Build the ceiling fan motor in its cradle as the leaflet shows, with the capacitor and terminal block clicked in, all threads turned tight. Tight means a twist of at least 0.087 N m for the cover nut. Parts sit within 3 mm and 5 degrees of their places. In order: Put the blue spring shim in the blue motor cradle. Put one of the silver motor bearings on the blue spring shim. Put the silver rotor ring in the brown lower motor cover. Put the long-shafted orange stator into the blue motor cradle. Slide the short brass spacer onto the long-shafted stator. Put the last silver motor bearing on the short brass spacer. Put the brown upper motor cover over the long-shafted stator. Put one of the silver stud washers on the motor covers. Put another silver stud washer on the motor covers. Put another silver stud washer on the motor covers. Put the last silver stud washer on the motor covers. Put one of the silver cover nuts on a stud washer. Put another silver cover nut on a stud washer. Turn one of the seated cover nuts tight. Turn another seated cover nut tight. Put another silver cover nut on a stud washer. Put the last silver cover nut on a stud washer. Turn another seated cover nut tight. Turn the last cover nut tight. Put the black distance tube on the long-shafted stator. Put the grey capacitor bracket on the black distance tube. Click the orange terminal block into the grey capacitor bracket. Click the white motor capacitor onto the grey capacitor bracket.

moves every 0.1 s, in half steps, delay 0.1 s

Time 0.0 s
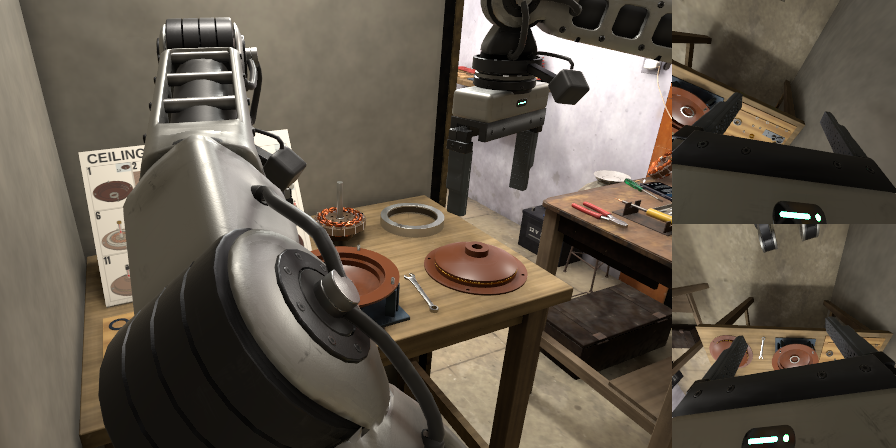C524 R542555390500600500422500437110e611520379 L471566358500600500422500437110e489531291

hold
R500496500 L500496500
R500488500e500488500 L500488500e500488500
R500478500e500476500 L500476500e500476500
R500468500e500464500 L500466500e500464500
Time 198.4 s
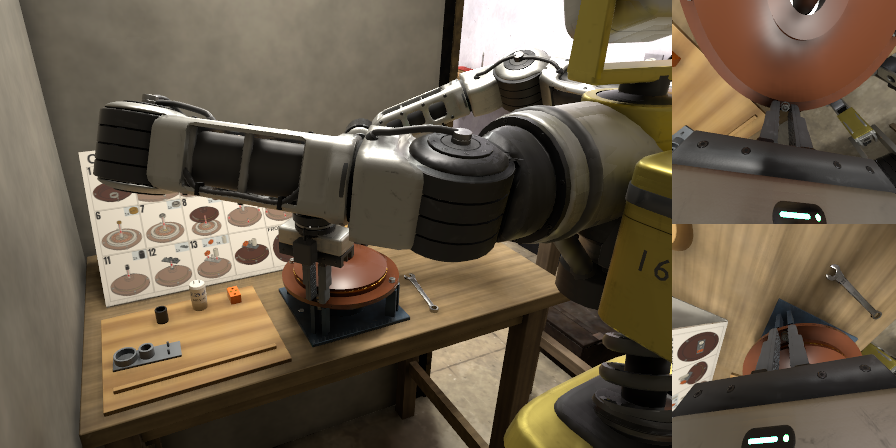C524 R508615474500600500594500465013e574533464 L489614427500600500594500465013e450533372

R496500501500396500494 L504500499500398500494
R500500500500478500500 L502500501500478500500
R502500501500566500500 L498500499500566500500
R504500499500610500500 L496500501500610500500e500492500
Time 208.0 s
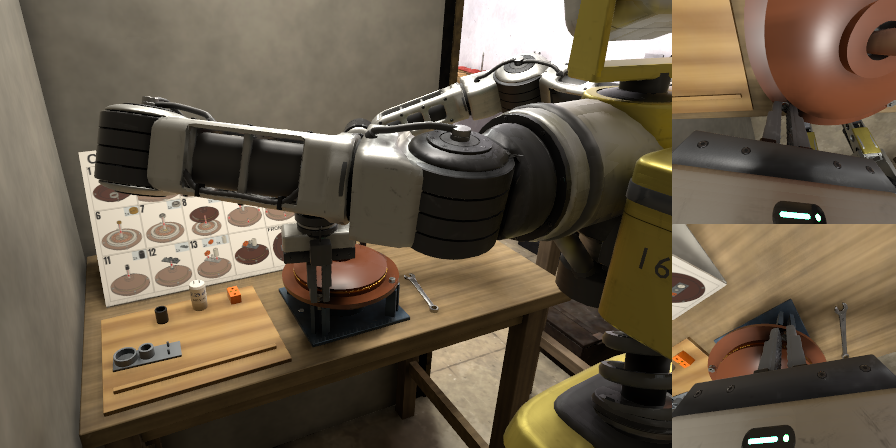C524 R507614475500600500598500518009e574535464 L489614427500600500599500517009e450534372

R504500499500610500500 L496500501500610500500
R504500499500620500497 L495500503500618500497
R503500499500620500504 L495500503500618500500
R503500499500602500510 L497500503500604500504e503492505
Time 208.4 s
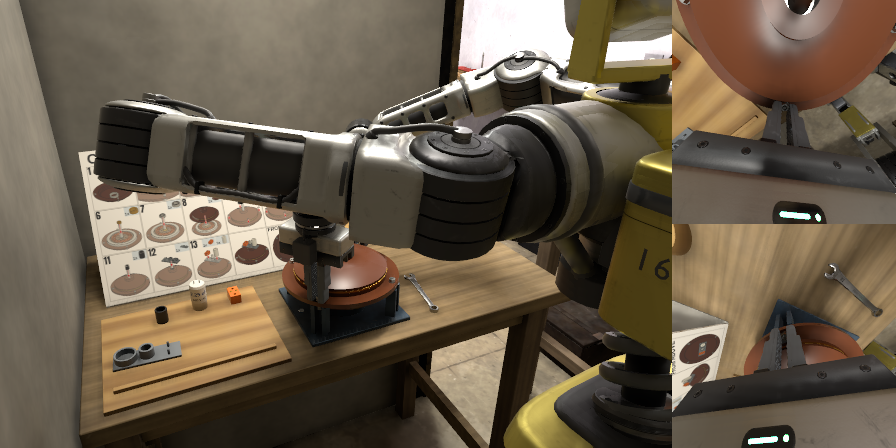C524 R508614474500600500582500443009e574533464 L489615427500600500582500443009e450533372

R500500500500522500504 L499500502500522500500
R497500501500434500500e498502499 L503500499500434500500
R497500501500390500500 L503500497500390500500
R496500501500380500500 L503500497500382500500
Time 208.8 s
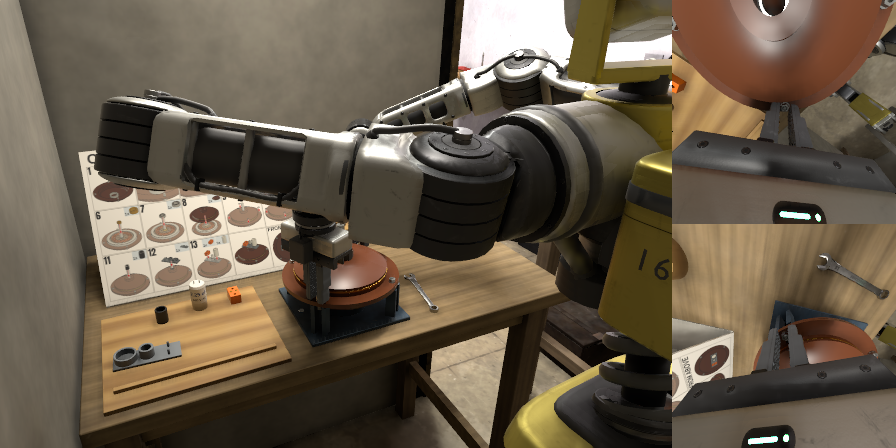C524 R508614475500600500584500445013e574532464 L489614427500600500584500445013e450532372

R495500503500380500500 L504500499500380500500
R496500501500398500494 L504500499500396500494e503502505
R500500500500480500500 L502500501500478500500
R504500499500566500500 L498500499500566500500
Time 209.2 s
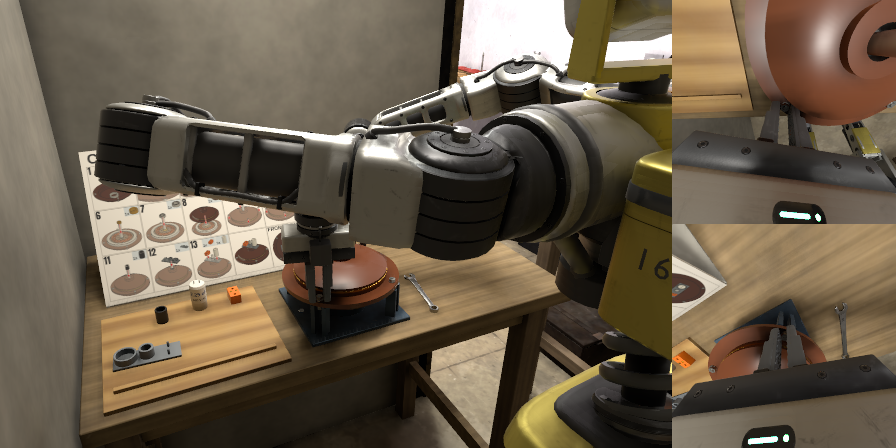C524 R507614475500600500599500517010e574535464 L489615427500600500598500518009e450534372

R504500499500610500500 L496500501500610500500
R504500499500618500497 L496500501500620500500e499492497
R503500497500618500500 L495500503500620500497
R503500499500604500504 L497500503500602500510
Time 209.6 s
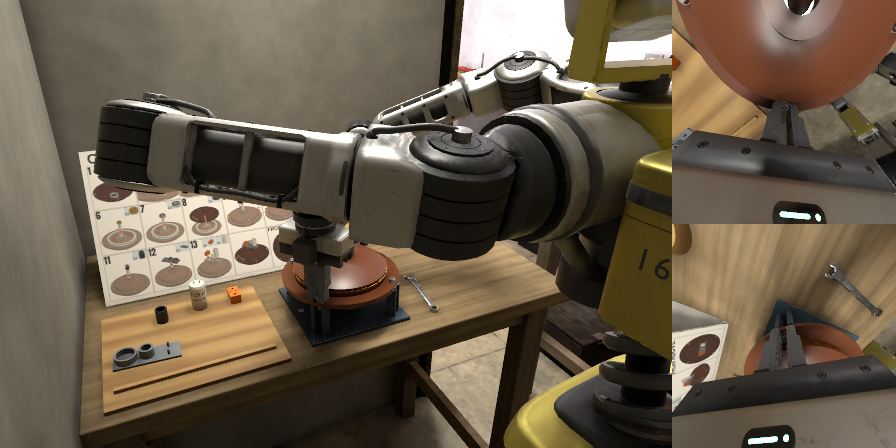C524 R508614474500600500575500434009e574532464 L488615427500600500575500434009e450533372

R500500500500522500500 L499498502500520500504
R497500501500434500500 L501500498500434500500e500496500
R497500501500390500500 L503500497500390500500
R497500503500382500500 L505500497500382500500
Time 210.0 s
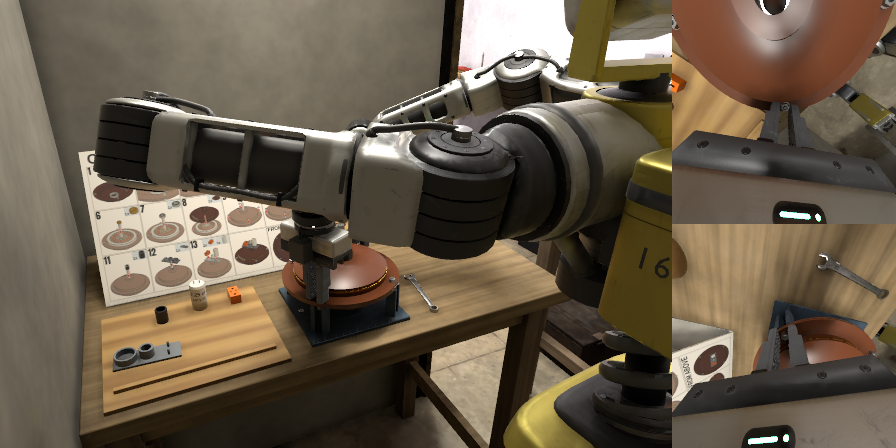C524 R508614474500600500584500445013e574532464 L488615427500600500584500446013e450532372

R496502501500380500500 L504500499500382500500
R496500501500396500494 L504500499500396500494
R500500500500478500500 L500500500500478500500e500496500
R502500501500568500500 L498500499500566500500
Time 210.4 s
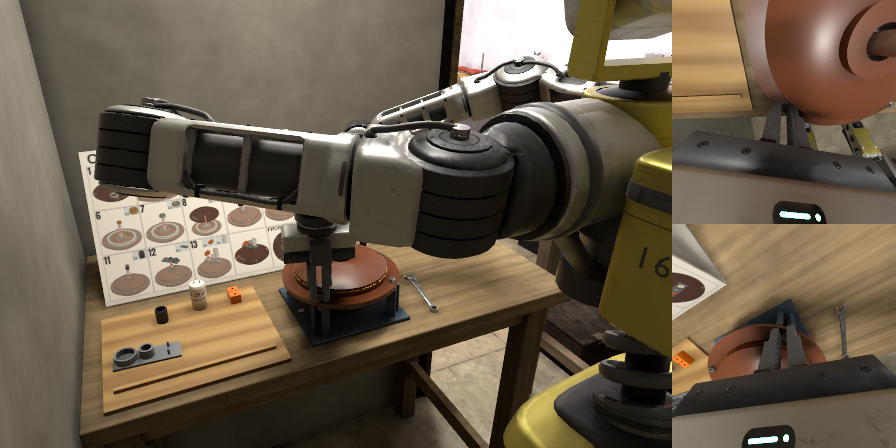C524 R507615475500600500598500518009e574535464 L489614427500600500598500518009e450534372

R504500499500610500500e497484497 L496500501500610500500
R504500499500618500497 L496500501500618500497
R503500497500620500500 L495500503500620500500e501490503
R503500499500604500504 L497500503500604500504
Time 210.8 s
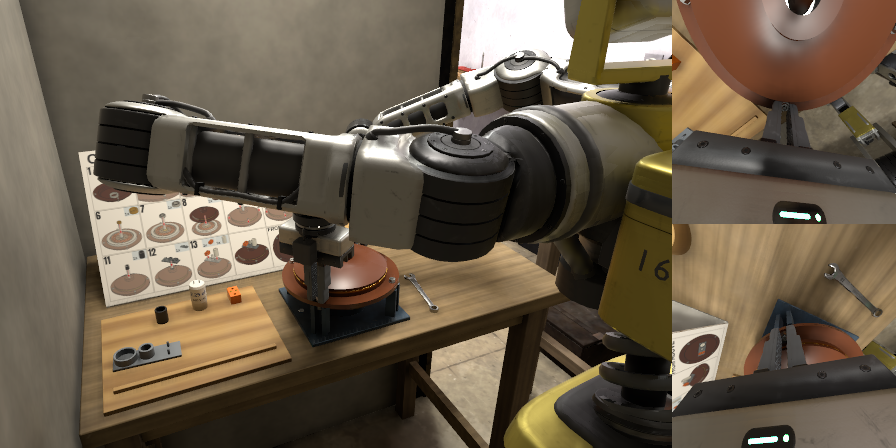C524 R508615474500600500582500443009e574533464 L489615427500600500582500443009e450533372

R500500500500522500500 L499500502500522500500
R497500501500432500500 L501500498500434500500
R497500503500390500500 L503500497500390500500
R497500503500382500500 L505500497500382500500e500502500
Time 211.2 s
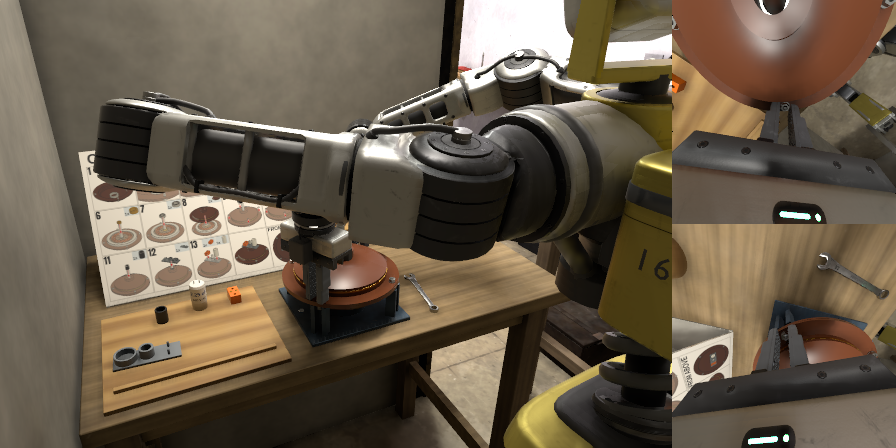C524 R508615474500600500584500446013e574532464 L488615427500600500584500445013e450533372

R496500501500380500500 L504500499500380500500
R496500501502396501494 L504500499500396500494
R500500500502478501500 L501500498500478500500
R503500499500566500500 L498500499500566500500e500494500
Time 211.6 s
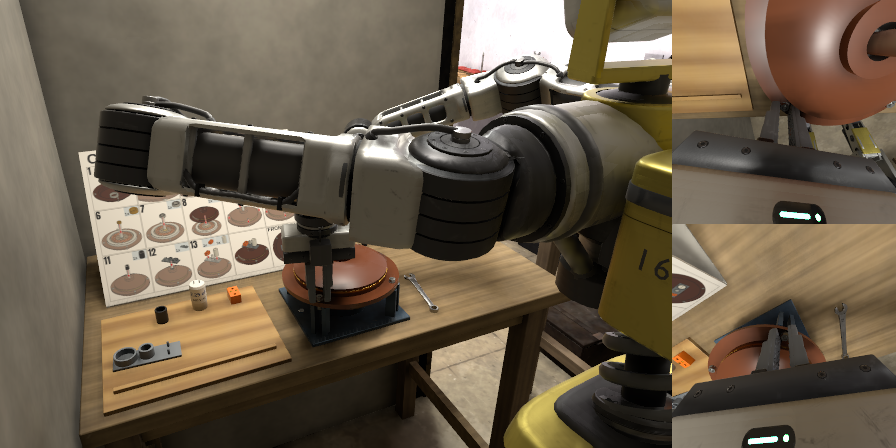C524 R507614475500600500599500512009e575535464 L489615427500600500599500512009e450534372

R505500497498610499500 L496500501500610500500
R503500497500620500500 L495500503500620500500
R503500497500620500497 L497500503500620500497e501496503
R501500496500610500500e494480492 L497500503500610500500
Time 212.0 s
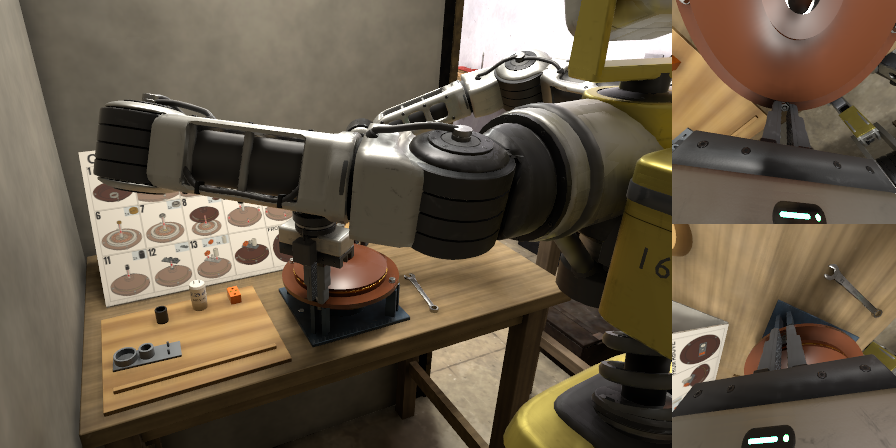C524 R508614475500600500582500443009e574533464 L488615427500600500582500443009e450533372

R499500497499570502500 L499500504500570500500
R498500499499526502500 L499498502500526500500
hold
R497500501500500500500 L500498500500500500500
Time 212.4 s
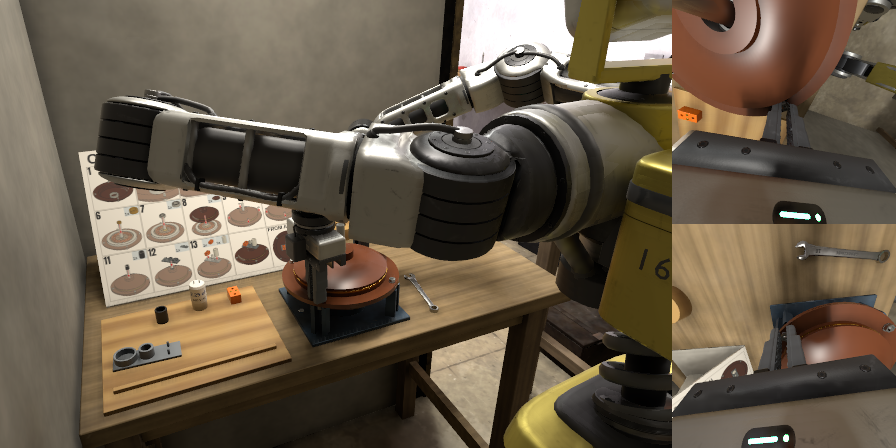C524 R509614474500600500551500414009e574530464 L488615427500600500551500414009e450532372

hold
hold
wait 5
R495500503499450502504 L500496500500452500504
R495500503500402500500 L503496499500402500500
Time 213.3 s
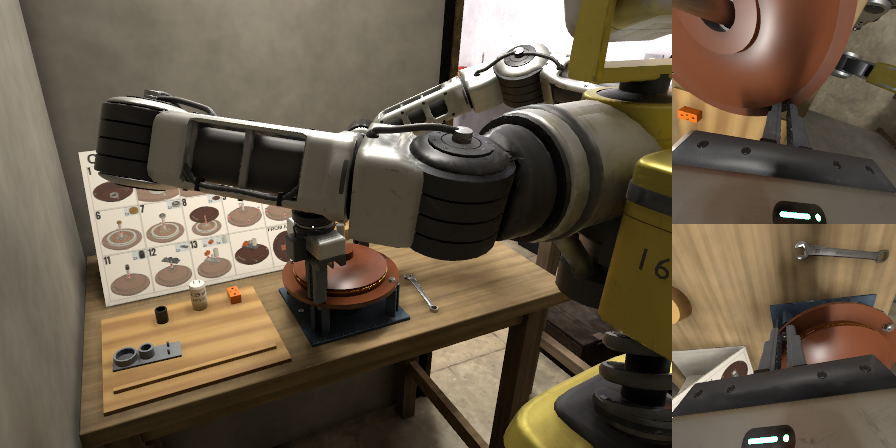C524 R508614474501600500554500416012e574531464 L488615427500600500555500416009e450533372

R497500503500382500500 L503498497500382500500e499500497
R495500503500380500500 L505502497500382500500
R495500503502382501500 L504502499500382500500
R496502499502398501494 L504502499500396500494e503502505
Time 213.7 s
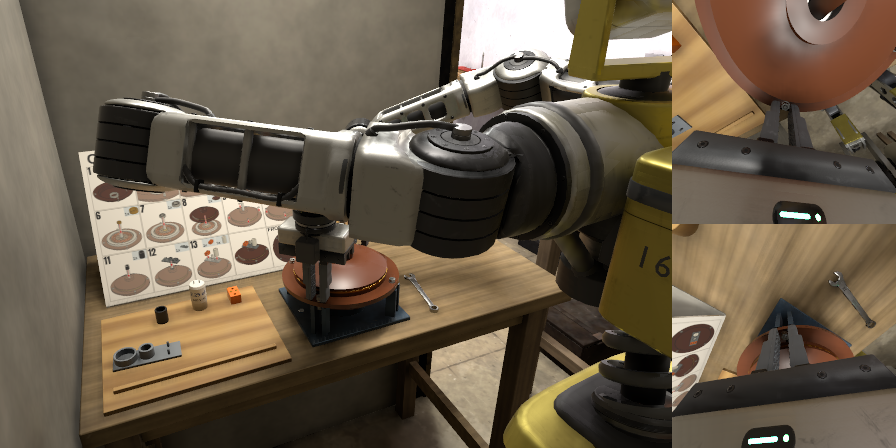C524 R507614475500600500597499476013e574534464 L489614427500600500597500476013e450533372

R500500500500478500500 L500500500500478500500
R502500501500566500500 L498500499500566500500
R504500499500610500500 L496500499500610500500
R504500499500618500497 L496500501500618500497e499494497
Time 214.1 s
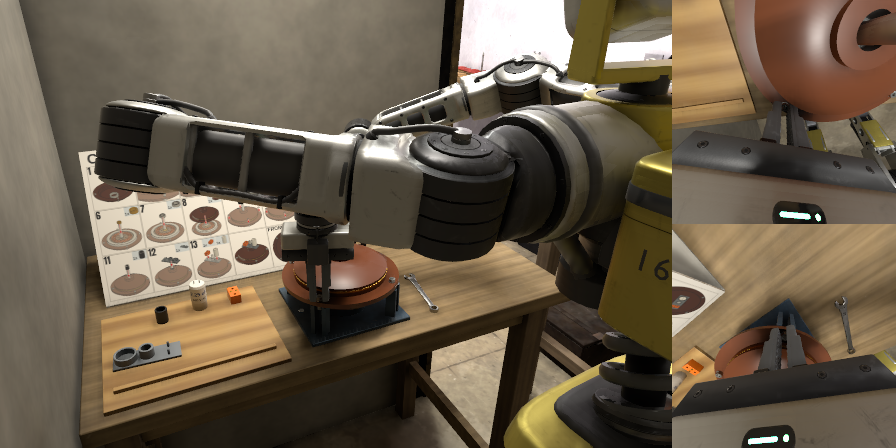C524 R507614475500600500600500494009e574534464 L489614427500600500600500494009e450533372

R503500497499620502504 L496500501500620500504
R503500497499604502510 L495500503500604500510
R500500500500522500504 L498500499500522500504
R497500503500434500500 L503500499500432500500e501496503
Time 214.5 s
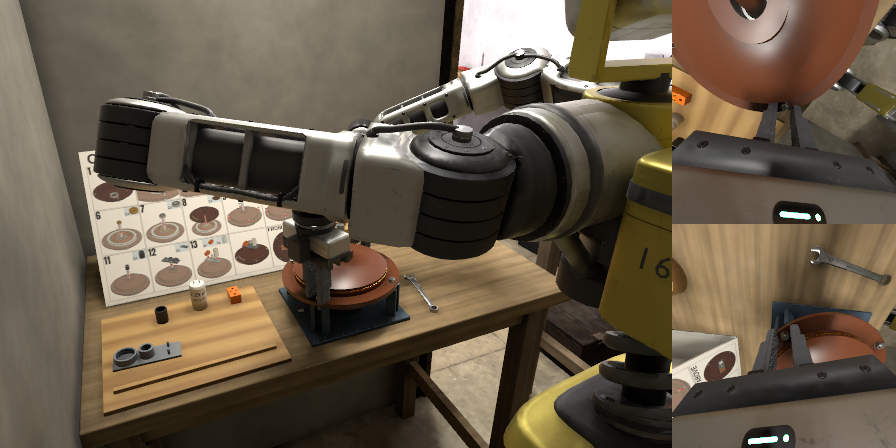C524 R508614474500600500562500422019e574532464 L488614427500600500562500422019e450533372

R495500503500390500500 L503500497500390500500
R497500503501380498500 L504498499500382500500
R496500501501380498500 L504500499500380500500
R496500499500398500494 L504500499498396499494e501500504
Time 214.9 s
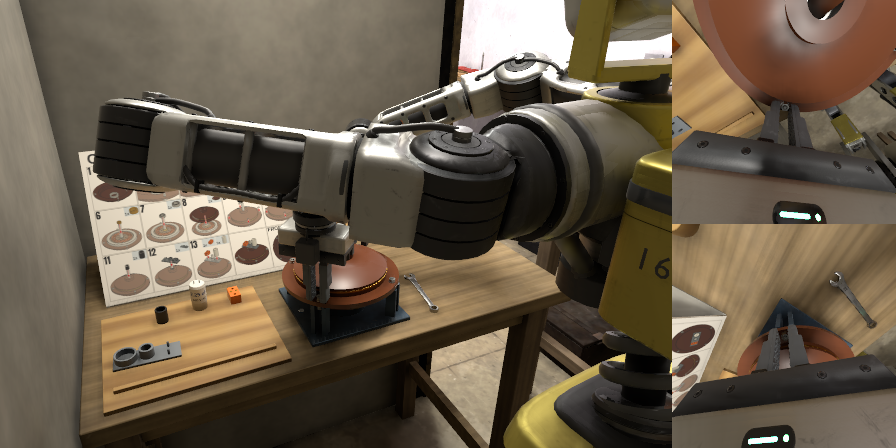C524 R508614475500600500597500475013e574534464 L489614427500600500597500475013e450533372

R500500500500478500500 L502500501500478500500
R503500499500566500500 L497500501500568500500
R504500499500610500500 L496500501500612500500
R505500497499618502497 L496500501500618500497
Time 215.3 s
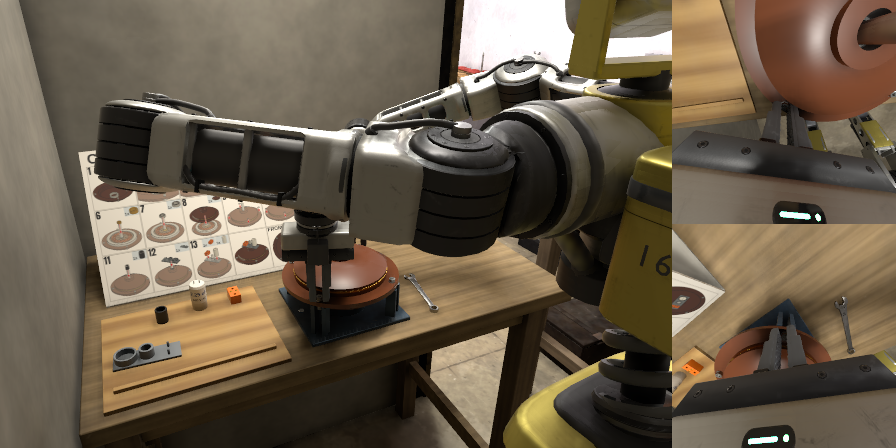C524 R507614475501600500599499483010e574534464 L489614427500600500599500483010e450533372

R503500497500620500497e497480495 L495500503500618500497e502492501
R503500497500604500504 L497500503500602500503
R500500500500522500500 L499500502500522500500
R497500503500434500500 L501500498500434500500
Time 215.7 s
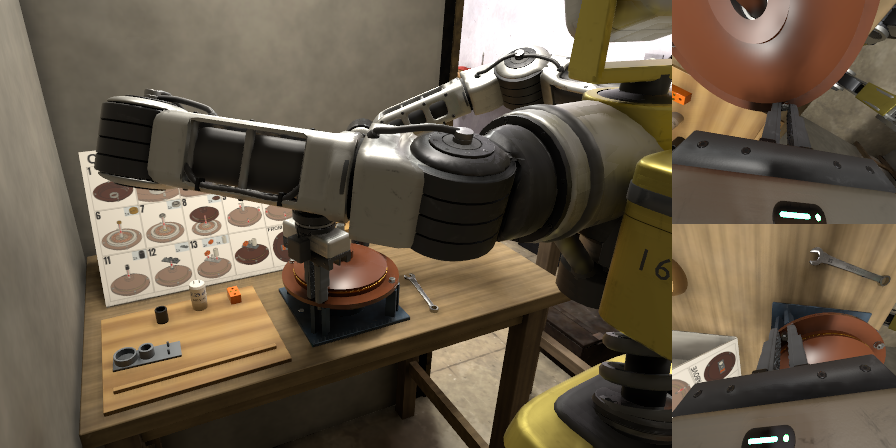C524 R508614474500600500561500420014e574531464 L488614427500600500561500421013e450532372

R497502503500390500500 L503500497500390500500e497500495
R496500501500380500500 L505500497500382500500
R496500501500380500500 L504500499500382500500
R496500501500398500494 L504500499500396500494
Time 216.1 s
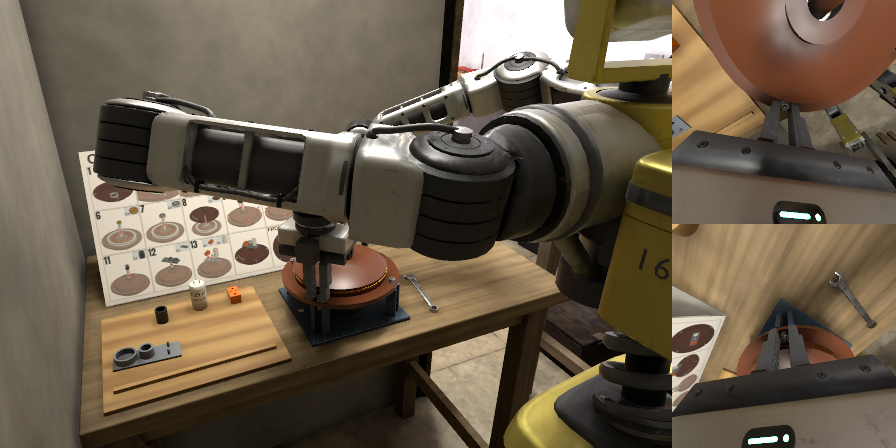C524 R507614474500600500599500487014e574535464 L489614427500600500599500486013e450533372

R499500502500480500500 L500500500500478500500e501496503
R502500501500566500500 L497500501500566500500
R504500499500610500500 L496500501500610500500
R504500499500618500500 L496500501500618500497
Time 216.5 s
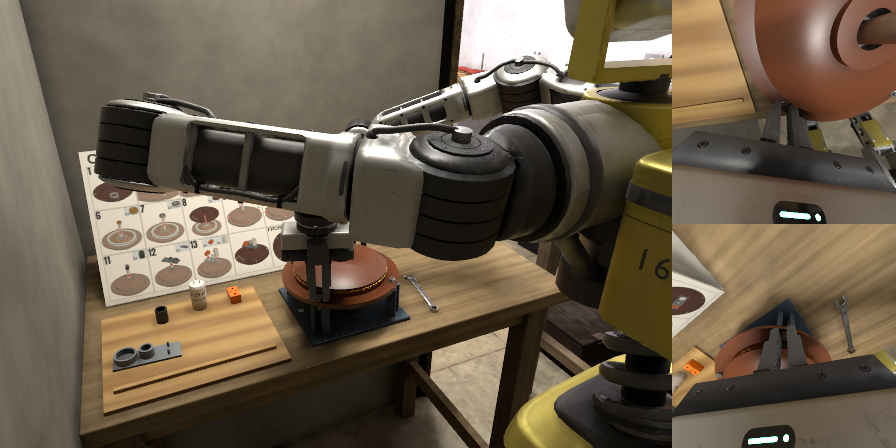C524 R507614475500600500600500494010e574535464 L489614427500600500600500494010e450533372

R503500497500618500497 L495500503500620500497e501490503
R503500497500612500497 L497500503500612500500
R501500498500572500497 L497500503500570500500
R500500500500526500497 L497500501500526500500
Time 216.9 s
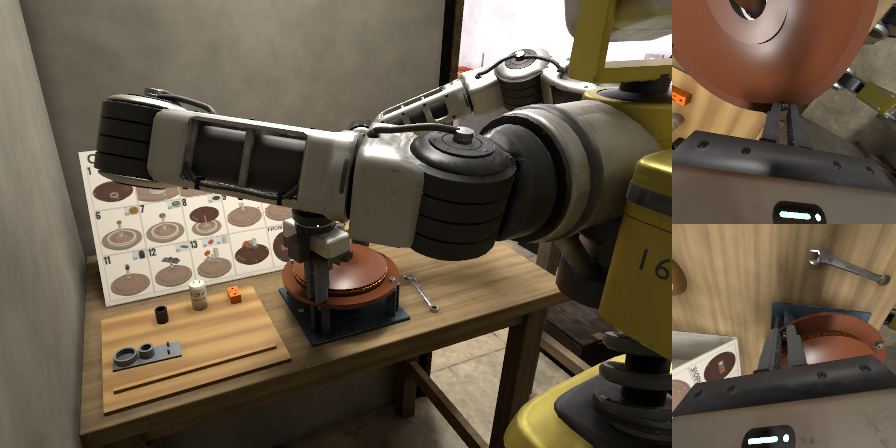C524 R508614474500600500561500421010e574532464 L488614427500600500561500421010e450532373

R497500501500504500497
R497500501500500500497
R497500501500498500497
hold
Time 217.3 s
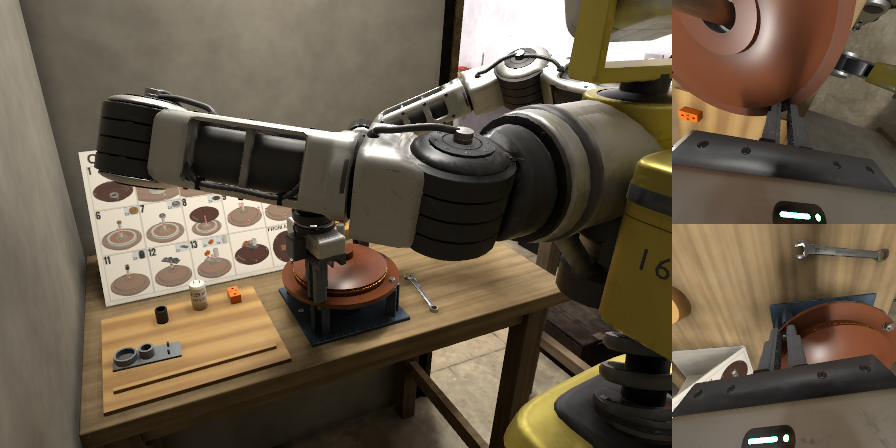C524 R508614474501600500551499414010e574532464 L488614427500600500551500414010e450532372

hold
R497500503502452501510 L500500500500450500510
R496500505502402501503 L501500498500402500503
R497500503500382500500 L503500497500382500500e499502497
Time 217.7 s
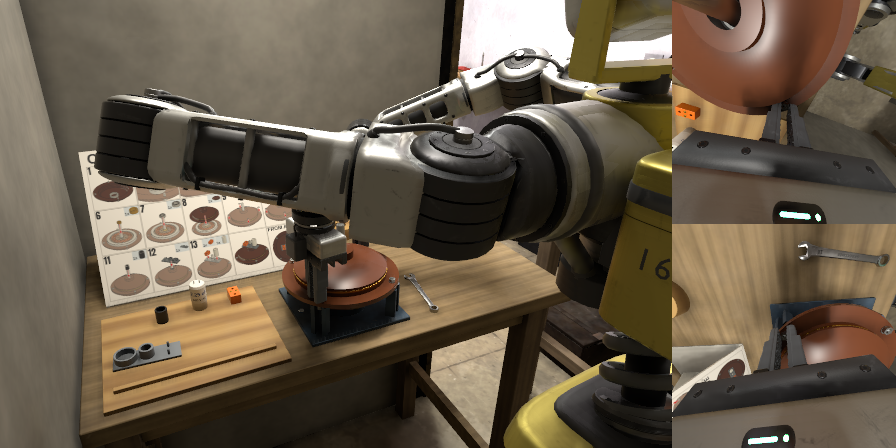C524 R508614474501600500562500421019e574532464 L488614427500600500562500422019e450532372

R496500501500382500500 L505500497500382500500
R496500501500382500500 L506500500500382500500
R496502501500396500494 L504500499500398500494e501502503
R500502500500478500500 L502500501500478500500
